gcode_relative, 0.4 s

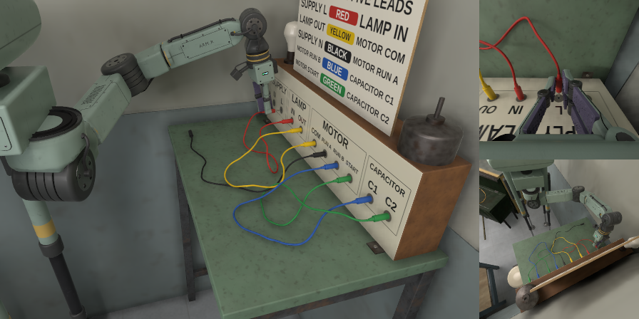R 720 352 90, 21 3 -98, -13 99 0, 11. Base. Camera 465 -607 504, 15 84 -52, 98 -17 1

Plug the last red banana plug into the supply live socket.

G91 G1 X9.8 Y0.8 Z-0.4 A0.0 B0.0 C0.0 S0.0
